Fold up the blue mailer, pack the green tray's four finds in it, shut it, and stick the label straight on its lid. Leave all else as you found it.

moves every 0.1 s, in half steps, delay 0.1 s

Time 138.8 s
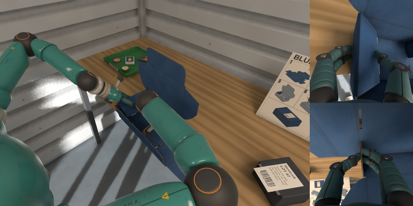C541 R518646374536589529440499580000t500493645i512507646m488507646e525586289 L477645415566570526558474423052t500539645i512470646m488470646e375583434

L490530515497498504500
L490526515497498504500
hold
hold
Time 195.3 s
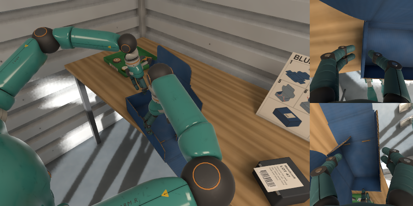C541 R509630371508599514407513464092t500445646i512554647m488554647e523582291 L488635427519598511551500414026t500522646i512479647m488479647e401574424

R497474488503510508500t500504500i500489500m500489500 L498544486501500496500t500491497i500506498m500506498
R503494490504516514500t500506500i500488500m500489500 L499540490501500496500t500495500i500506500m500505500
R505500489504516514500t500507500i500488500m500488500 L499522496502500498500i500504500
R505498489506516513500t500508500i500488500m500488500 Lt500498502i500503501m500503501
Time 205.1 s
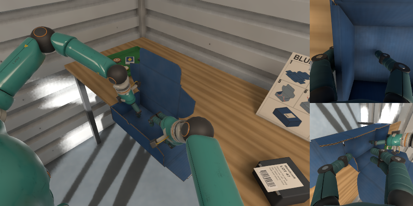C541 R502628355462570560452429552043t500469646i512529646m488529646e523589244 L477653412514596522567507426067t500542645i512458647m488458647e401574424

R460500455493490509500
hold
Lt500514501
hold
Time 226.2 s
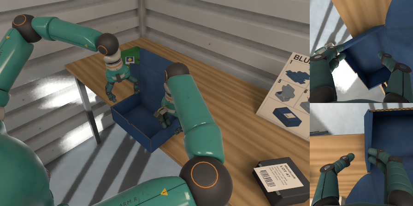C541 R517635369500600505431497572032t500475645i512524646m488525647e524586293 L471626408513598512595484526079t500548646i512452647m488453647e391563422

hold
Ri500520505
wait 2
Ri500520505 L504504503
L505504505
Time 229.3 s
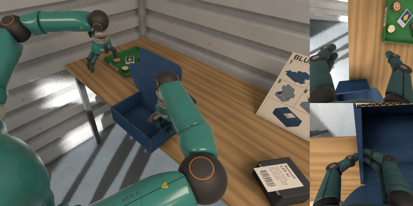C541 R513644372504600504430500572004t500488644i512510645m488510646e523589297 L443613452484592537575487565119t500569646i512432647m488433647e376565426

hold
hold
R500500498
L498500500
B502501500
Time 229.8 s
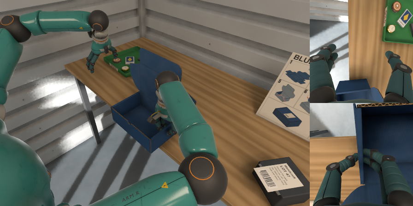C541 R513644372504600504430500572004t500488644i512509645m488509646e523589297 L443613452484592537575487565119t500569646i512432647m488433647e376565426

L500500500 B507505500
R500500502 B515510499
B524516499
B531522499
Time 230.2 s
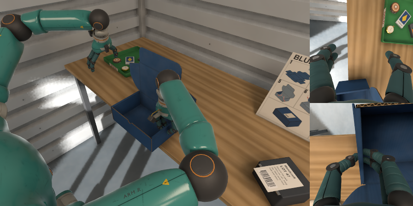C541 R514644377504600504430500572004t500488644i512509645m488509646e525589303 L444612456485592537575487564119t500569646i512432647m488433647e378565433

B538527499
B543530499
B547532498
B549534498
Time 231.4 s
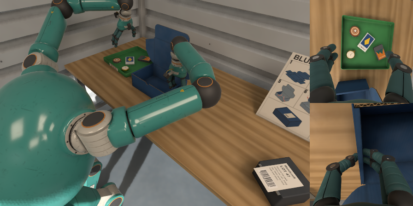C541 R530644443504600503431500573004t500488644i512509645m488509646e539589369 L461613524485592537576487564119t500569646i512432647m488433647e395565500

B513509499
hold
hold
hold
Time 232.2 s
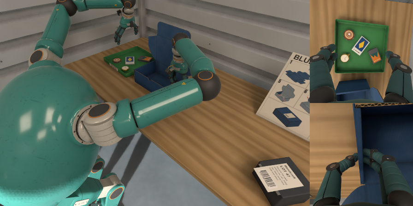C541 R532644448504600503432500573004t500488644i512509645m488509646e540589372 L462613529485592537576487563119t500569646i512432647m488433647e396565504

Rt500512494i500491496m500489495 L497508492496516502500t500495500i500504500m500504500
Rt500504499i500497499m500497499 L496516486492530503500t500488500i500511500m500511500
Rt500499500i500501500m500501500 L496520484490536503500i500511500m500511500
Rt500498500i500502500m500502500 L496520484488536503500t500492499i500510499m500511499
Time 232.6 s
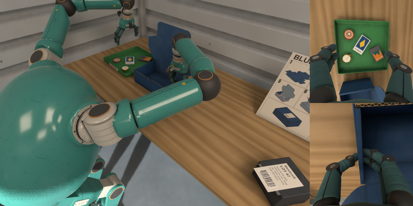C541 R532644448504600504432500573006t500487645i512510646m488510646e540589372 L462615527489593536585490552104t500561646i512439647m488440647e392566505

Rt500497500i500503500m500503500 L496520484488536503500t500495500i500511500m500511500
Rt500496500i500505500m500505500 L496520484490536503500t500496500i500511500m500511500
Rt500492500i500509500m500509500 L494520487491536505500t500495500i500505500m500505500
R500494500t500494500 L496518486489536505500t500493500i500505500m500504500
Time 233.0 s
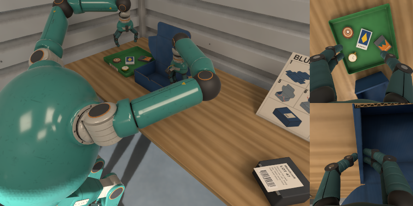C541 R532644448504600504432500573013t500483645i512514646m488514646e540589372 L461620523495595531596496527085t500554646i512452647m488453647e388569507

R500464500i500506501 L496518484488536503500t500497500i500501500m500501500
R500432498500498500500t500499501 L496520484490536503500t500497500i500506500m500506500
R503426492502490498500 L496520484490536503500t500499500i500502500m500502500e486504502
R506440483502480498500m500501500 L496518484488536503500t500496500m500501500
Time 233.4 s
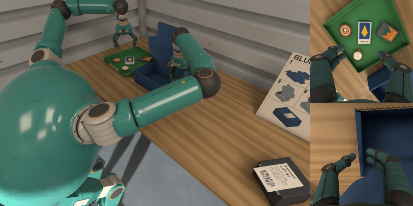C541 R532636448504600504431500573025t500478645i512520646m488520646e540586372 L461623520499597525600500503078t500550646i512454647m488455647e386571508

R509464475502472498500 L496518484488536503500t500493500i500505500m500504500
R508484471504466498500 L496520486491536505500t500497500i500499500m500499500
R508496469503464496500 L496520486491536505500t500496500i500503500m500503500
R510496470505464495500e509500459 L498518484490536503500t500501500i500497500m500497500
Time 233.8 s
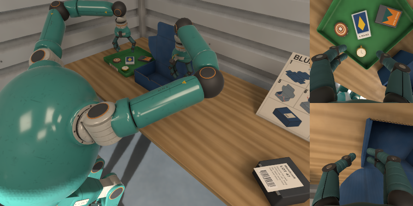C541 R533627442505600507416500555026t500478646i512521647m488521646e541583364 L460628516502599516596503472070t500545646i512458647m488458647e383573509

R510498470506464497500e507496457 L496520484490534503500i500498500m500498500
R510498470504464498500e507502457 L496520484488534503500
R510498468503464496500 L496520486488536503500
R510498470503466496500 L498518486490536503500
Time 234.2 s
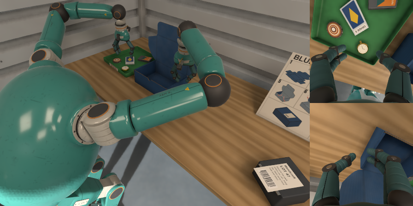C541 R536627436505599512405501530026t500478646i512521647m488521646e543584355 L459632513502600507585502448072t500545646i512456647m488456647e382575509

R508498471504466498500 L498518486491536505500
R508498471504464498500 L496518486491534505500
R510498470503464496500 L497512492494520503500
R510498470503464496500 L499504496498506500500
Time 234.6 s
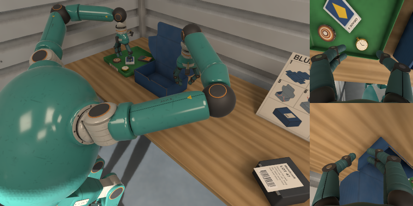C541 R538626429504599516400503503026t500478646i512521647m488521646e543585346 L458636510500600500569500428072t500545646i512456647m488456647e382577510

R510498470506464497500
R510498470506464497500
R510498470503464496500e495498460
R510496470503464496500
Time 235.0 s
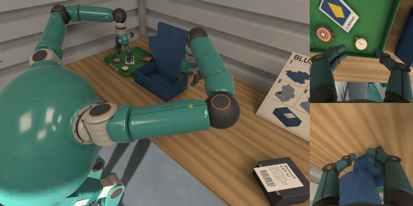C541 R540626423501598521403506476026t500478646i512521647m488521646e543586337 L458636509500600500568500427072t500545646i512456647m488456647e383577510

R510496470503464496500
R510498468504464498500
R510500470504466498500
R511498472505468495500
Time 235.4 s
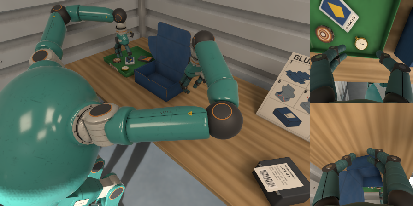C541 R542625416498597523413510451026t500478646i512521647m488521646e541587329 L458636509500600500568500427072t500545646i512456647m488456647e382577510

R506498483504480498500
R501498494500492500500
hold
hold
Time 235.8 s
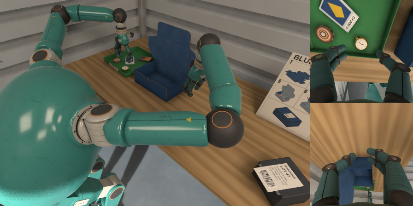C541 R543625413496597525420512441026t500478646i512521647m488521646e541587327 L458636509500600500569500427072t500545646i512456647m488456647e382577510

L498544498e500506502
L496584499e501516506
L498584498
L500562498
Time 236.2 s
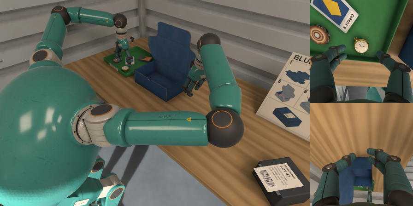C541 R543625413496597524420512441026t500478646i512521647m488521646e541587327 L458645509500600500568500427072t500545646i512456647m488456647e383579511

L500534500
L500510500
hold
Lt500495500i500505500m500505500
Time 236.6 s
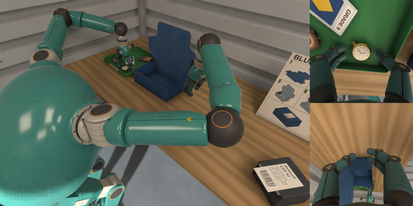C541 R543625413496597524420512441026t500478646i512521647m488521646e541587327 L458653509500600501569500427072t500545646i512456647m488456646e383581512

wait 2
Lt500495500i500505500m500505500
Lt500495500i500505500m500505500
Lt500495500i500505500m500505500
Lt500495500i500505500m500505500
Lt500495500i500505500m500505500
Lt500495500i500505500m500505500
L498508502t500495500i500505500m500505500
Lt500495500i500505500m500505500
Lt500495500
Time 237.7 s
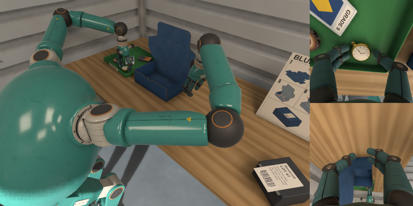C541 R543625413496597524420512441026t500478646i512521647m488521646e541587327 L458653509501600500568500427054t500537646i512466646m488466646e383581512

L498508500t500495500i500505501m500505501
Lt500495499i500505500
Lt500495499m500505500
Lt500495500i500505500m500505500
Lt500496500i500505500m500505500
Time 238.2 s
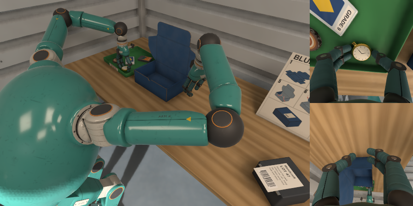C541 R543625413496597524420512441026t500478646i512521647m488521646e541587327 L458653509500600501568501427047t500533645i512469646m488468646e383581512

Lt500496500
Lt500501500i500499500m500505500
Li500499500
Lt500497500i500502500m500502500
Lt500491498i500506499m500505499
Lt500486497i500510498m500509498
Lt500486497i500510498m500510498
Li500511498m500510498
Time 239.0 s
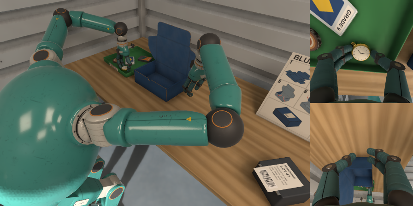C541 R543625413496597524420512441026t500478646i512521647m488521646e541587327 L458653509500600501569500427041t500529645i512472646m488471646e383581512

Lm500511498
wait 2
L500464500
L502422498498498500500
L519404488500488500500
R500500500 L533418474500478500500e531466488
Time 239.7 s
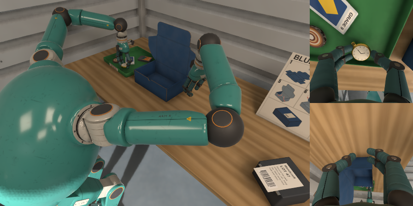C541 R543625413496597524420512441026t500478646i512521647m488521646e541587327 L458643509500600500570500428040t500530645i512472646m488472646e384578510

L546446464500470500500e545468488
L552470461500466500500e553476489
L555480459500464500500
L555484459500462500500
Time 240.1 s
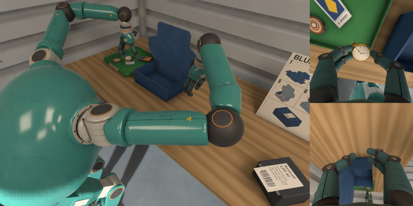C541 R543625413496597524420512441026t500478646i512521647m488521646e541587327 L468632501500600500584500446040t500530645i512472646m488472646e395572508

L553484459500464500500
L553484459500464500500
L553486459500464498500
L553488457500464498500e555480473
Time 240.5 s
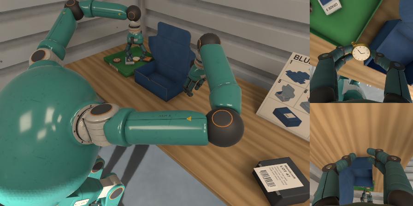C541 R543625413496597524420512441026t500478646i512521647m488521646e541587327 L480629492500600500596500472040t500530645i512472646m488472646e407569504

L553492457500462500500
L553494455502462500500
L551498455500464500500
L551498455500464498500
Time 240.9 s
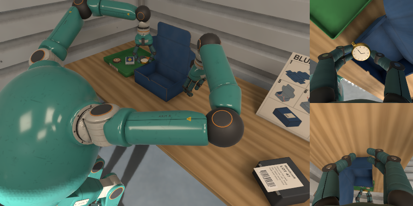C541 R543625413496597524420512441026t500478646i512521647m488521646e541587327 L492627482500600500600500500040t500530645i512472646m488472646e420566497

L551498453500464498500
L550498451500464500500
L553498453500464500500
L553498453500464500500
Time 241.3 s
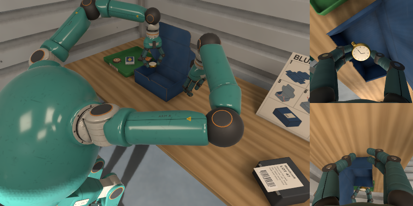C541 R543625413496597524420512441026t500478646i512521647m488521646e541587327 L503627471500600500596500527040t500530645i512472646m488472646e431565489

L551498453500464498500e548494452
L551500453500462498500
L551502453500462500500
L551512455500466500500
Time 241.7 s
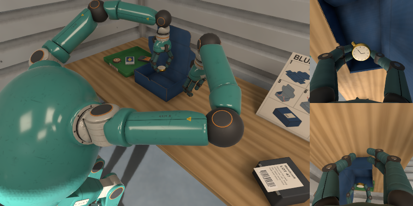C541 R543625413496597524420512441026t500478646i512521647m488521646e541587327 L514627461500600500585500553040t500530645i512472646m488472646e443566478

L544544462500472498500
L532574470500480498500
L520594483502490500500
L509596491
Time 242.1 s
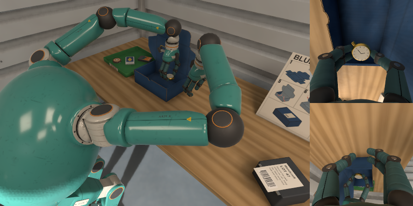C541 R543625413496597524420512441026t500478646i512521647m488521646e541587327 L523638453500600500573500568040t500530645i512472646m488472646e451573473

L503578496
L500552500t500490498i500508499m500507499
L500526500t500497500i500503500m500502500
Lt500501500i500499500m500499500
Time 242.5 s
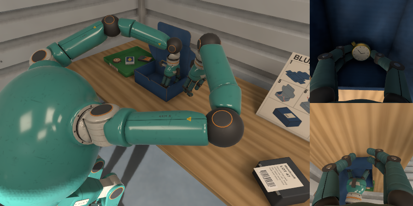C541 R543625413496597524420512441026t500478646i512521647m488521646e541587327 L523654452500600500573500568041t500530645i512472647m488472646e453579473

Lt500502500i500498500m500498500
Lt500503500i500496500m500496500
Lt500504500i500495500m500495500
Lt500506500i500491500m500491500
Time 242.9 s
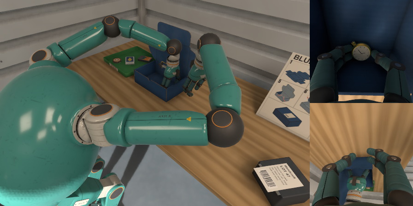C541 R543625413496597524420512441026t500478646i512521647m488521646e541587327 L524654452500600500573500568046t500533646i512470646m488470646e453579473

Li500490500m500491500
Li500491500m500492500
Li500493500m500494500
hold
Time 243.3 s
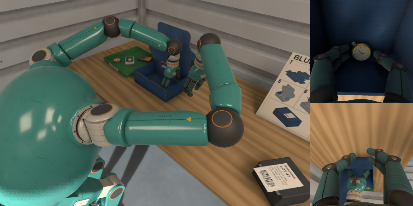C541 R543625413496597524420512441026t500478646i512521647m488521646e541587327 L523654452500600500573500568059t500538646i512461646m488462646e453579473

Li500498500
Lm500499501
Li500501501m500500501
Li500502501m500501501
L500494500i500503500m500502500
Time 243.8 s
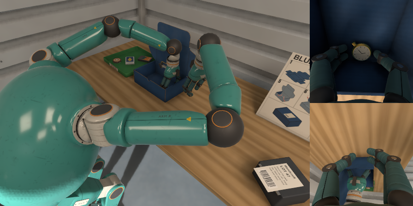C541 R543625413496597524420512441026t500478646i512521647m488521646e541587327 L523653452500600500573500568062t500538646i512459647m488460647e453579473

L500456500i500504500m500502500
L500414500t500506500i500497500m500497500
L495396505500498500500t500512500i500490500m500490500e483450490
L482406514498496500500e474450501
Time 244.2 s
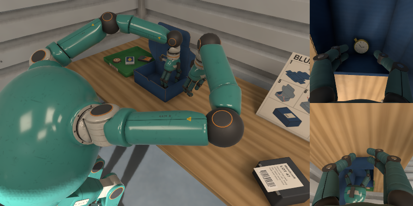C541 R543625413496597524420512441026t500478646i512521647m488521646e541587327 L523638453500600500573500569068t500543646i512458647m488458647e450572472

L459438540500490500500
L435472561500484502500
L424490570500480500500
L422500572500478500500
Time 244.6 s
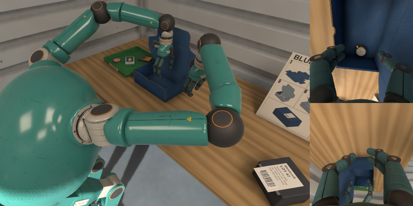C541 R543625413496597524420512441026t500478646i512521647m488521646e541587327 L511629464501600500565499576081t500550646i512452647m488451647e437564482

L422502570500480500500
L422500570498480502500
L422500570498480502500e421490542
L422502572500480502500e420494538
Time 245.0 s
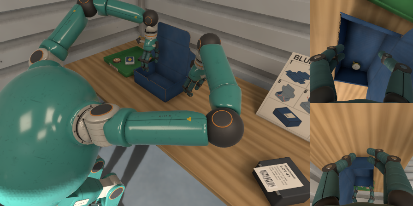C541 R543625413496597524420512441026t500478646i512521647m488521646e541587327 L494630480500600500552500585082t500550646i512452647m488451647e420561494

L424504572500480500500e423516546
L427506574500480500500
L427510576500480502500
L429512576500480502500
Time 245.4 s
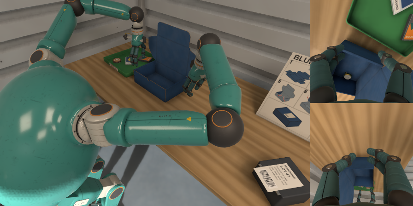C541 R543625413496597524420512441026t500478646i512521647m488521646e541587327 L477631496500600500539500592082t500550646i512452647m488451647e402565503

L429512576500480500500
L429512578500480500500
L429512578500480502500
L431512575500480502500
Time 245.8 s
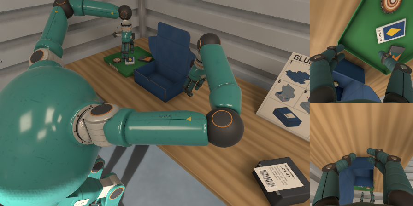C541 R543625413496597524420512441026t500478646i512521647m488521646e541587327 L462633513500600500524500597082t500550646i512452647m488451647e386570507

L429510576500480500500
L429510578500480500500
L429512578500480502500
L434512571502482502500
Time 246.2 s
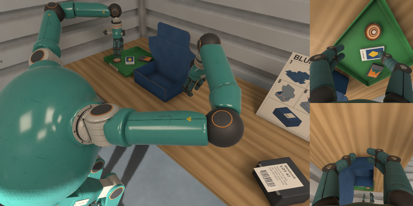C541 R543625413496597524420512441026t500478646i512521647m488521646e541587327 L448635528500600499511501599082t500550646i512452647m488451647e376574508

L459506543502488500500
hold
hold
hold
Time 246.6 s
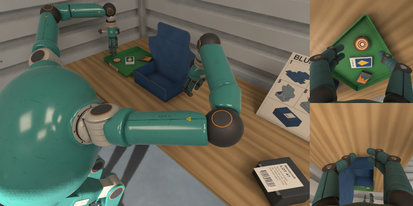C541 R543625413496597524420512441026t500478646i512521647m488521646e541587327 L441636536500600500503500600082t500550646i512452647m488451647e370577508

hold
hold
L506542501i500499500
L510582503
L506586501
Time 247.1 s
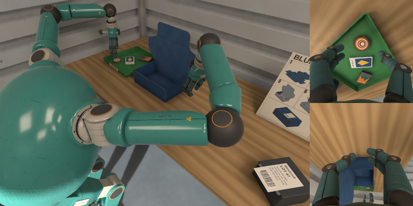C541 R543625413496597524420512441026t500478646i512521647m488521646e541587327 L442643536500600500504500600082t500550646i512451647m488451647e372579509

L502564500500500500500
L500534500
hold
Lt500495500i500505500m500505500
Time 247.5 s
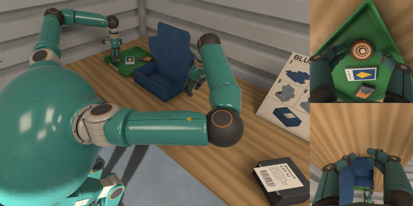C541 R543625413496597524420512441026t500478646i512521647m488521646e541587327 L442653536500600500504500600082t500550646i512451646m488451647e373581510

hold
hold
Li500506500m500506500
hold
Lt500501500i500506500m500506500
